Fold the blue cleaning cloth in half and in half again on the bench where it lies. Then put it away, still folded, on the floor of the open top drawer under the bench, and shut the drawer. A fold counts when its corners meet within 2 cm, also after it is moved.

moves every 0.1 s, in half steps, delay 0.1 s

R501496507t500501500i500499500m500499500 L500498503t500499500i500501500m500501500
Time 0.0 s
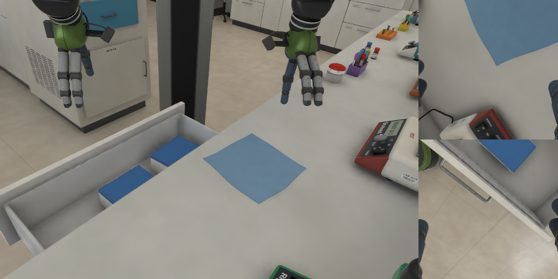C536 R433575396500600500510500401126t500425646i512574647m488574647e430488460 L553572391505588452491548587126t500575645i512426647m488426647e542509489

R506492498495502497500t500509500i500491500m500491500 L500498503502508499500t500491500i500509500m500509500
R518486484488506492500t500512500i500488500m500488500 L500498503502518496500t500488500i500512500m500512500
R534478466479510486500t500511500i500489500m500489500 L498498504505530493500t500489500i500511500m500511500
R546470448469514481500t500510499i500490499m500490499 L497498502505538491500t500498500i500500499m500500499
R557468437464516477500t500511500i500489500m500489500 L497498502507544489500t500490501i500507501m500507501
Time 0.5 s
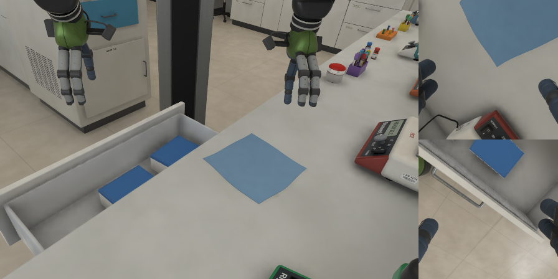C536 R437573392504600493507493400106t500438646i512561647m488561647e430490461 L552572391502588453501547589107t500563646i512438647m488438647e542509489

R562466430462518474500t500511500i500489500m500489500 L497500502507548489500t500497500i500504500m500504500
R566470435464520470500t500512500i500488500m500488500 L497500502507550489500t500491501i500508501m500508501
R571474444467524468500t500511500i500489500m500489500 L497500502507550489500t500479500i500517501m500517501
R573480457473526465500t500511500i500489500m500489500 L495498504507548489500t500496500i500503500m500503500
R575486469476526463500t500511500i500488500m500488500 L495498504508548488500t500507499i500495499m500495499
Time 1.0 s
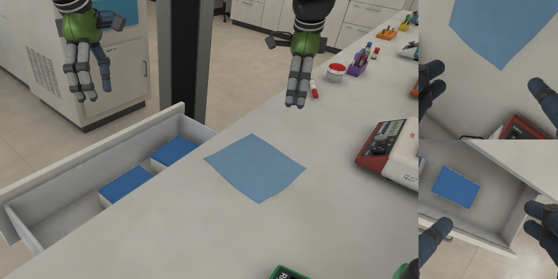C536 R450567377519593468489469405072t500455646i512544647m488544647e431495464 L552572391494591458533541585080t500547647i512450648m488450648e542507486

R574492480482528461500t500512500i500488500m500488500 L495498504507550487500
R573496489485528458500t500505499i500496499m500496499 L495500504507550487500t500508499i500494499m500494499
R570500495491528459500t500516497i500488498m500488498 L495500504507550489500
R567504501493530459500t500505499i500496499m500496499 L497498502507548489500
R562506507498530458500t500514497i500489498m500489498 L497498502507548489500
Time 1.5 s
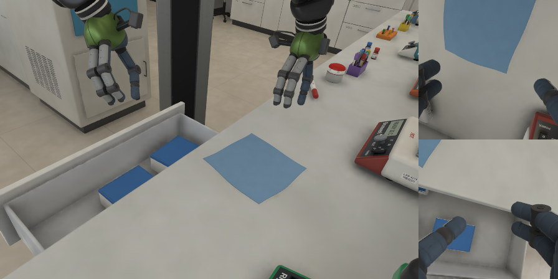C536 R465566373535581452463465414041t500471644i512530646m488530646e432501470 L551573391488593466563533570100t500559646i512442647m488442647e540505485

R558508513501530459500t500495501i500503501m500503501 L497498502507550489500
R554510516505530458500 L497498502506550488500
R550512519509530460500t500492502 L495498504506550488500
R546514522512530460500 L495500504507548487500
R541516523513530462500 L494500502508548488500
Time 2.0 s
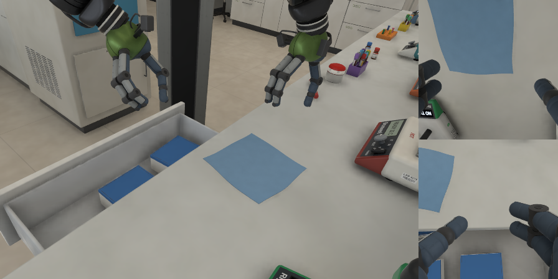C536 R476568374545571446438481424045t500469645i512531646m488531646e432508476 L550573392485596475586525545100t500559646i512442647m488442647e539504484

R535516525516530462500 L494500502508550488500
R533518525517530464500 L494500502507550489500
R528518526519530462500 L495500504507550489500
R525518529520530464500 L495500504507550489500
R522518528521530465500 L497498502506550488500
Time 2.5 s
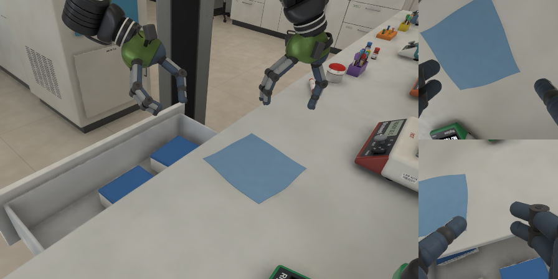C536 R484572379551565443421508439046t500468645i512531647m488531647e432513482 L549573392486598486598516514100t500559646i512442647m488442647e537504483

R518520529522530467500 L494498502506548488500
R515520529524530466500 L494498502506548488500
R512522528524528466500 L494500502507548489500
R511522530527528466500 L494500502507550489500
R508524529527528466500 L494500502507550489500
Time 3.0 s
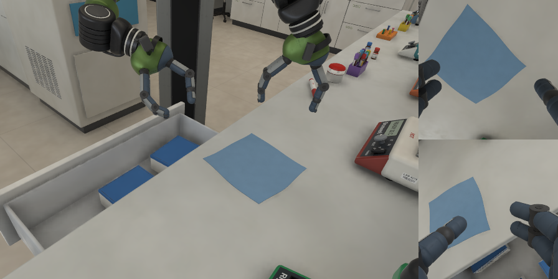C536 R487576384554562443416536459046t500468645i512531647m488531647e432518489 L548574392491599495598508481100t500559646i512442647m488442647e536505485

R506524531528528468500 L494500502507550489500
R504524530528528468500 L495500504507550489500
R502524532528528468500 L495500504506550488500
R499524531529526469500 L495498504506548488500
R498526532529526469500 L494498502506546488500
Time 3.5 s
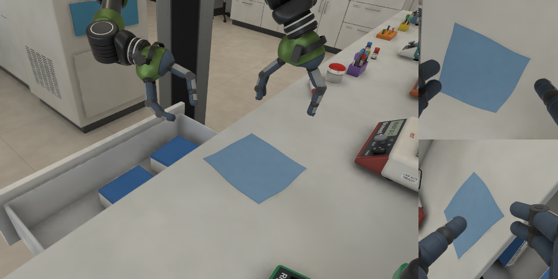C536 R489581389557560444422560484046t500468645i512531647m488531647e432522496 L547574392498600502586503449100t500559646i512442647m488442647e535507486

R495524529529526469500 L495500504507542489500
R494526531529526469500 L495500504507538492500
R494526531529526469500 L497500502505532493500
R492528532532526470500 L497498502503524495500
R492528532532526470500
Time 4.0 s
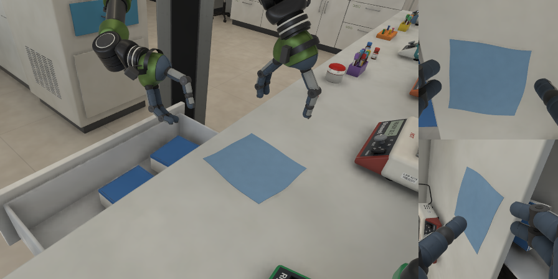C536 R488587395560559446436576511046t500468645i512531647m488531647e432525502 L546574392505600506569500427100t500559646i512442647m488442647e534509488

R491526530530524471500
R491524530527522473500
R493516523519518479500
hold
hold
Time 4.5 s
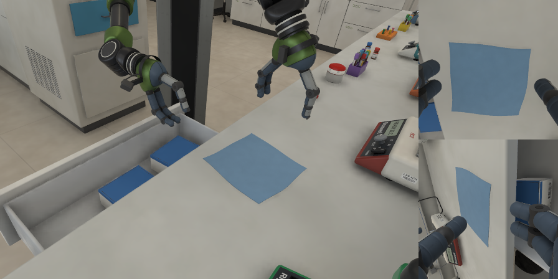C536 R486592400563557447454582535046t500468645i512531647m488531647e431528508 L546574392507600506566500424100t500559646i512442647m488442647e534509489

R501500504502502499500
R500500503
hold
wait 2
R498496504
R499494506 L499496506
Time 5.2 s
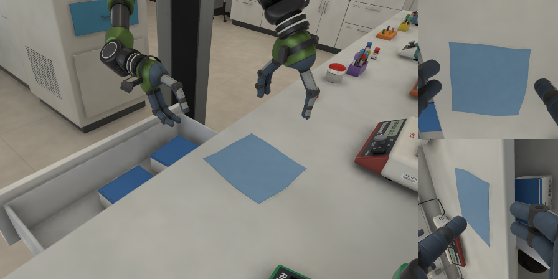C536 R486592400563557447456582537046t500468645i512531647m488531647e431528509 L546574392507600506566500425100t500559646i512442647m488442647e534509489

hold
hold
hold
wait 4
Re499508498 Le500506497
Re500516503
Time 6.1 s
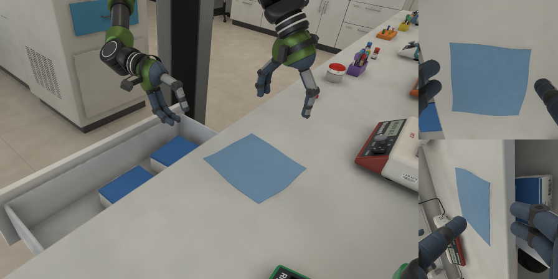C536 R486592401563557447456582537046t500468645i512531647m488531647e431528510 L546574392507600506566500425100t500559646i512442647m488442647e534509489

Re498522507 Le502518499
Re499524508 L500496503e500520497
Re497528510 Le500522497
Re497532512 Le500526497
Re497536512 Le500530497
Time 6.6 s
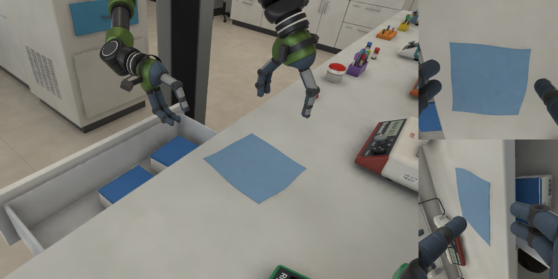C536 R486592401563557447456582537046t500468645i512531647m488531647e431533512 L546574392507600506566500425100t500559646i512442647m488442647e534513489

Re497540512 Le500532497
Re498542514 Le502534496
R500496503e497546515 Le501538494
Re497550515 Le501540494
Re497552512 Le501542494
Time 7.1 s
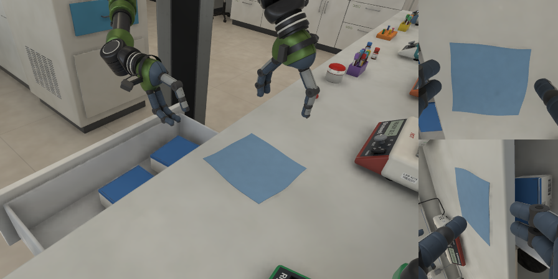C536 R486592401563557447456582537046t500468645i512531647m488531647e430541516 L546574392507600506566500425100t500559646i512442647m488442647e534520489

Re497554512 Le501544492
Re499556511 Le501544492
Re497556510 Le500546490
Re498556507 Le501544489
Re499556506 Le500544487
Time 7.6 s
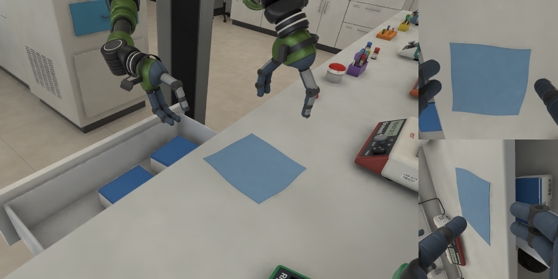C536 R486592401563557447456582537046t500468645i512531647m488531647e430552520 L546574392507600506566500425100t500559646i512442647m488442647e534530489

Re499556506 Le500544487
R500498500e500556503 Le502542486
Re498556501 Le502542486
Re500556500 Le500542484
Re500556500 Le500542484
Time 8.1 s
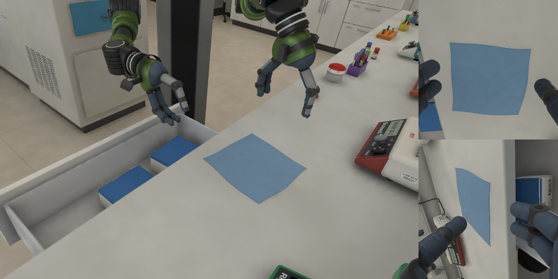C536 R486592401563557447456582537046t500468645i512531647m488531647e429563522 L546574392507600506566500425100t500559646i512442647m488442647e533539487

Re499556498 Le500540484
Re500556497 Le501538482
Re500556497 Le501538482
R500498503e501556494 Le501538482
Re502556493 Le501536482
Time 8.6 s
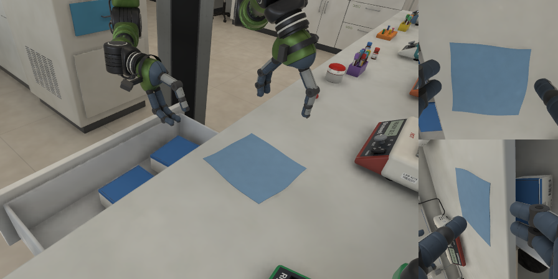C536 R486592401563557447456582537046t500468645i512531647m488531647e429575522 L546574392507600506566500425100t500559646i512442647m488442647e533548484

Re501554492 Le501536482
Re501554489 Le501534482
Re501554489 Le501534482
Re502554486 Le499534480
Re502554486 Le499534480
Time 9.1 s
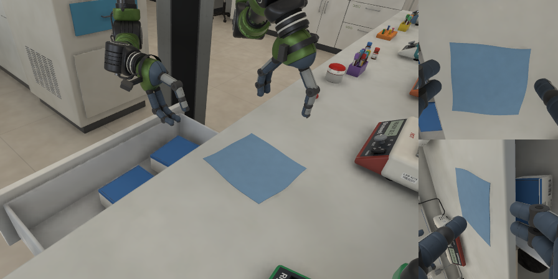C536 R486592401563557447456582537046t500468645i512531647m488531647e429586522 L546574392507600506566500425100t500559646i512442647m488442647e533555481

Re503554485 Le501532479
Re502554483 Le501530479
Re504552482 Le501530479
R500500503e504550482 Le499528480
Re504546482 Le501526482
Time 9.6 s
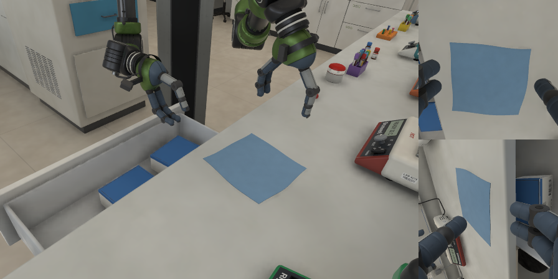C536 R486592401563557447456582537046t500468645i512531647m488531647e430597519 L546574392507600506566500425100t500559646i512442647m488442647e533562477

Re504540482 Le500522484
Re502534483 Le502518486
Re503530485 Le500516487
Re502526486 L500500503e501514489
Re502522486 Le501512492
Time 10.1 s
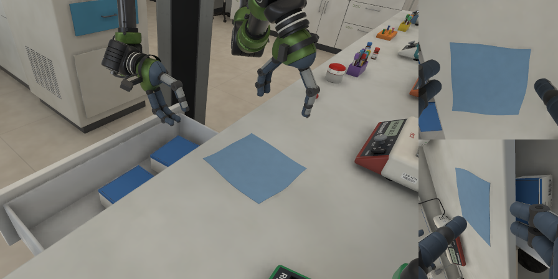C536 R486592401563557447456582537046t500468645i512531647m488531647e430605517 L546573392507600506566500425100t500559646i512442647m488442647e533567474

hold
Re501514489 Le502508493
hold
hold
Re501506492 Le502502496
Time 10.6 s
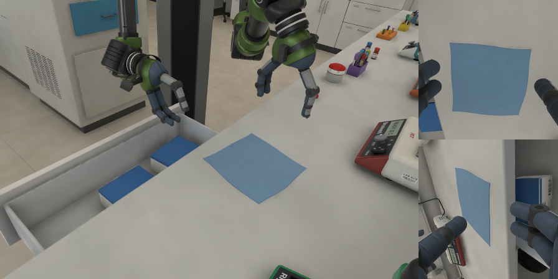C536 R486592401563557447456582537046t500468645i512531647m488531647e430609515 L546574392507600506566500425100t500559646i512442647m488442647e533569473

hold
hold
hold
hold
L493510491491490507500
L484524477483480514500
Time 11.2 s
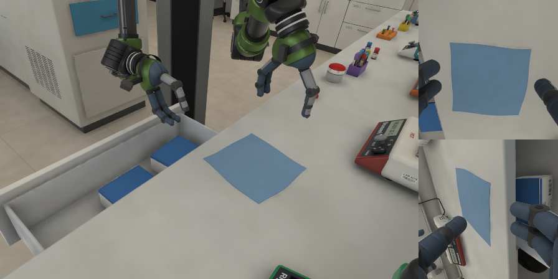C536 R486592401563557447456582536046t500468645i512531647m488531647e430610515 L546574392507600506566500425100t500559646i512442647m488442647e533569472

L478538466475470520500
L476548460472466522500
L475562459472464522500
L473578460470464524500
L475596461473464524500
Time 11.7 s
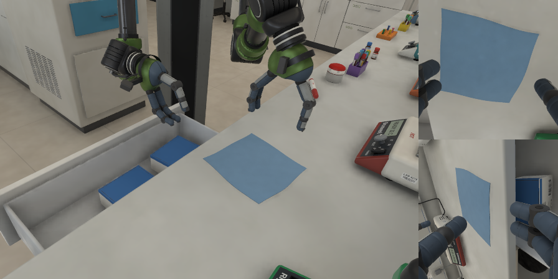C536 R486592401563557447456582537046t500468645i512531647m488531647e430610515 L542581386495599491578498438100t500559646i512442647m488442647e533573474

L474604464473466524500
L479592471478472517500
L484572480483480514500
L490552487489488509500
L495540494
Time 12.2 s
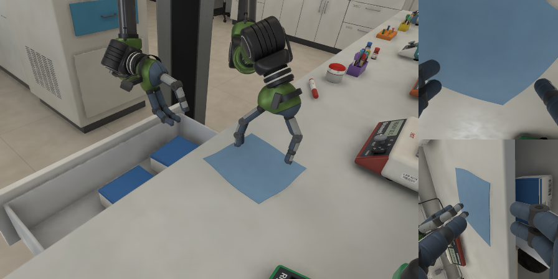C536 R486592401563557447456582537046t500468645i512531647m488531647e430610515 L537599378485595473590502456100t500559646i512442647m488442647e533580480

L497536500
L498532501
L500522503
hold
hold
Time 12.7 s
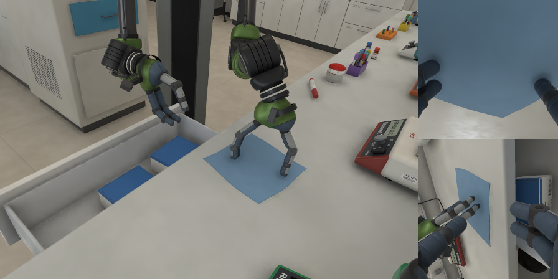C536 R486592401563557447456582537046t500468645i512531647m488531647e430610515 L536607377483594470591503459100t500559646i512442647m488442647e533583482

hold
R500500500 L481502518499494498500
L459502535499488498500
L440502553499482498500
L430502563502478499500
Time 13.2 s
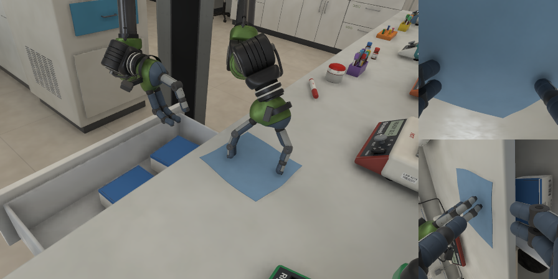C536 R486592401563557447456582537046t500468645i512531647m488531647e430610515 L533607380484594469592503462100t500559646i512442646m488442647e532584484

L430502560502478499500
L438502554502482499500
L459502538500488500500
L477502523
hold
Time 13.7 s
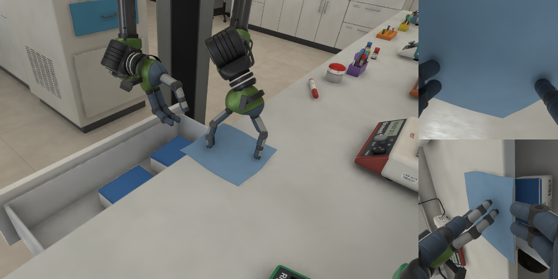C536 R486592401563557447456582537046t500468645i512531647m488531647e430610515 L522607389488594467596503474100t500559646i512442646m488442647e525589490

hold
hold
hold
hold
R501502502t500501500i500499500m500499500 L498498504500500497500i500500501
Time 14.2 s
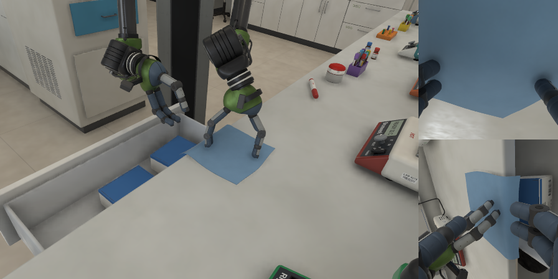C536 R486592401563557447456582537046t500468645i512531647m488531647e430610514 L521607390488594467597503474100t500560646i512442646m488442647e524590490

R505522496t500503500i500498500m500498500 L498480507499500496500
R510548490t500510498i500492499m500492499 L496460514497502490500t500496500i500505501m500504500
R516574482500498500500t500503500i500498500m500498500 L490450526491506479500t500489500i500511500m500512500
R518590478t500510497i500492498m500492498 L484454541488512469500t500489500m500512500
R518586478t500496501i500502501m500502501 L478464550486514463500t500489500i500510499m500512500
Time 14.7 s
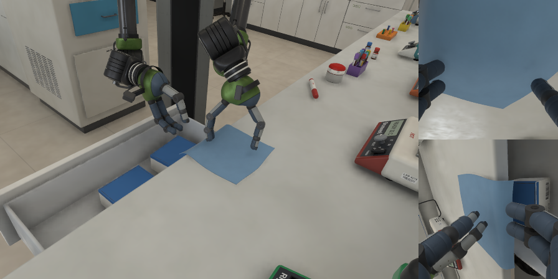C536 R488600399563557448456582536035t500474645i512527646m488527646e430610515 L520602392494594465596496473087t500553646i512449647m488449647e523590491

R514572482t500496501 L478468553483516460500t500489500i500511500m500512500
R510546490501500502500 L477474554482516458500t500489500i500511500m500512500
R506524495 L477478554484516457500t500489500i500512500m500512500
L478484556484516457500t500488500i500512500m500511500
R501502502 L478490556484516457500t500494499i500505499m500505499
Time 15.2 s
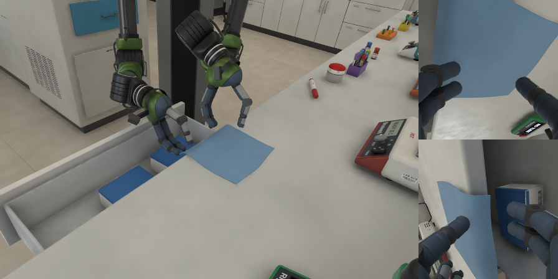C536 R490611395563558448455582537039t500471645i512528647m488528647e431610514 L516596402515588454587466464054t500537646i512464647m488466647e518597502

L479498555482516458500t500481495i500514497m500514497
L478502553483516460500t500497500i500502500m500502500
L478508553483516460500t500488497i500510498m500509498
L479514555484516457500t500506502i500498501m500496501
L479520555484516457500i500498501m500497501
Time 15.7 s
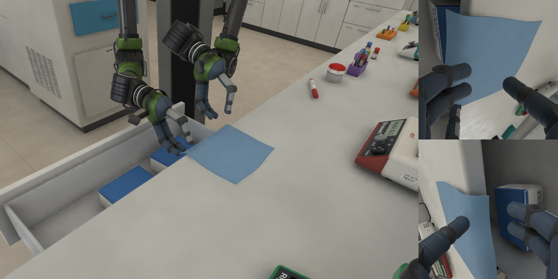C536 R490612395563558448455582537040t500471645i512528647m488528647e431610514 L512596412533574442569439461029t500522644i512476645m488477645e517605517

L481526553482516458500t500507502
L485544545484514464500
L492562535486512470500
L499574518492508481500
L507572505
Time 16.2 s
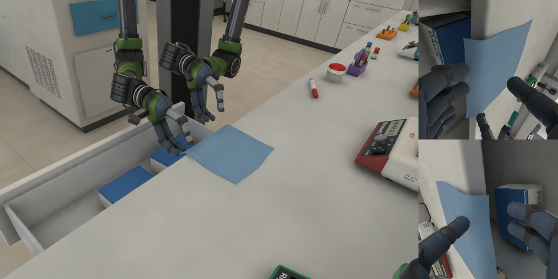C536 R490612395563558448455582537040t500471645i512528647m488528647e431610514 L509603421544557431547420463039t500529645i512473647m488473646e523611533

L507550499
L504528499
hold
hold
hold
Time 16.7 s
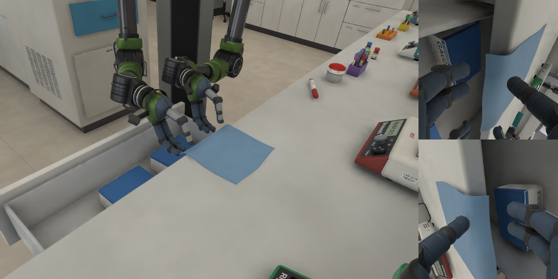C536 R490612395563558448455582537040t500471645i512528647m488528647e431610514 L510611421544555430544418464039t500529645i512473647m488473646e525612537

hold
hold
L501498502
R501498502 L503498500
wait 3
R501500502
hold
hold
R512502493 L513504494
R525504483i500499500m500499500 L527508486
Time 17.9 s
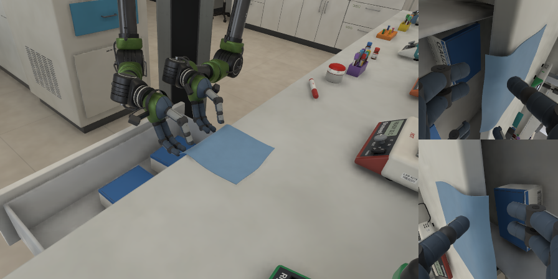C536 R490612395563558448455582537040t500471645i512528647m488528647e431610514 L510611421544556430545418464039t500529645i512473647m488473646e525612537

R534504476t500504499i500496499m500496499 L535510480t500496499i500503499m500502499
R534500476t500503500 L535504477t500497500i500503500m500503500
R525492483i500498499m500498499 L525494483t500498500i500502500m500501500
R514486492t500505499i500496499m500496499 L515484490t500496499i500504499m500504499
R506480498t500504500i500496500m500496500 L504478499t500496500i500504500m500504500
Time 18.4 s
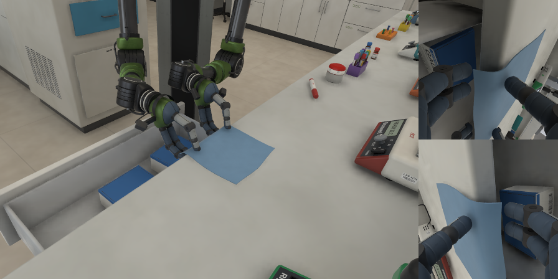C536 R495612391563558448455581537034t500474645i512525646m488525646e433608510 L516613417544556430545418463034t500526645i512475646m488474646e526612536

R500478503t500504501 L500476503i500504500
R498478504t500503501i500497501m500497501 L498476504t500497501i500503501m500503501
R498478504t500504500i500496500m500496500 L497478502t500496501i500504501m500504501
R498482501t500505499i500496500m500496500 L498480501t500496500i500504500m500504500
R501482502t500505500i500495500m500495500 L500482503t500495500i500505500m500505500
